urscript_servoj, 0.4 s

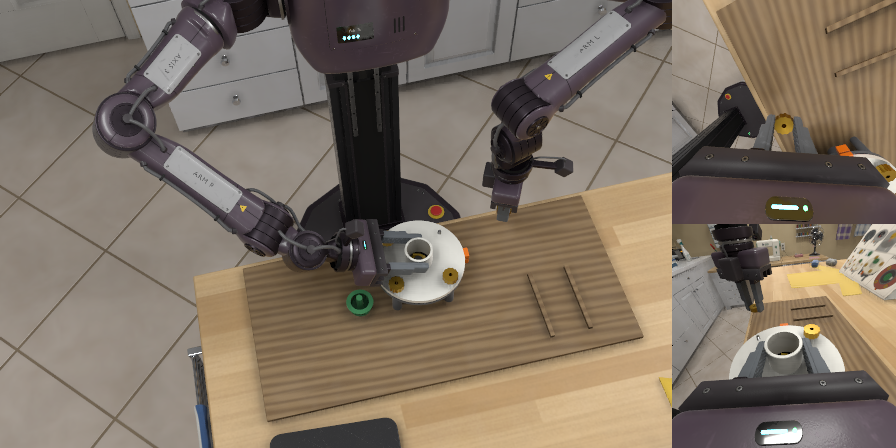R joints 83 48 -120 101 4 30 -116, 469 3 112, 3 94 -34, 100 -3 0, 50. L joints 103 48 -114 120 -73 0 45, 397 184 89, 0 0 -100, 90 -43 0, 25. Torso joints 831. Base. Camera 1159 -161 1366, -53 2 -85, 17 98 -8
servoj([1.4562, 0.8391, -2.0977, 1.7600, 0.0611, 0.5270, -2.0252]) # right
rq_move(140) # right
servoj([1.7970, 0.8318, -1.9925, 2.0990, -1.2743, -0.0029, 0.7914]) # left
rq_move(197) # left
set_torso([0.831])
set_base([0.000, 0.000, 0.0000])

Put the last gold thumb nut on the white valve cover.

servoj([1.4558, 0.8390, -2.0988, 1.7587, 0.0614, 0.5275, -2.0267]) # right
rq_move(163) # right
servoj([1.8621, 0.6569, -1.9925, 2.0532, -1.2492, 0.0888, 1.6961]) # left
rq_move(255) # left
set_torso([0.832])
set_base([0.000, 0.000, -0.0002])
